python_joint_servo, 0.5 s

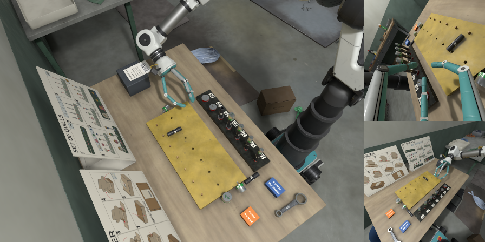R joints 44 72 -75 68 -34 81 -126, 440 -344 101, -7 85 -52, 10 -51 -86, 42, tips 0 -27 200, 23 14 199, -24 14 200. Torso joints 434. Base. Camera 765 130 946, -25 -43 -87, -82 57 -4
arm.servo_j([0.766, 1.251, -1.307, 1.182, -0.588, 1.420, -2.202])
arm.gripper.move(0.042)
arm.move_thumb(0.000, -0.027, 0.200)
arm.move_index(0.023, 0.014, 0.199)
arm.move_middle(-0.024, 0.014, 0.200)
torso.move(0.434)
base.move(0.000, 0.000, 0.000)

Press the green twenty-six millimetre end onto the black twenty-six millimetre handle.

arm.servo_j([0.993, 1.171, -1.389, 1.030, -0.940, 1.339, -2.014])
arm.move_thumb(0.000, -0.028, 0.200)
arm.move_index(0.024, 0.014, 0.199)
arm.move_middle(-0.024, 0.014, 0.199)
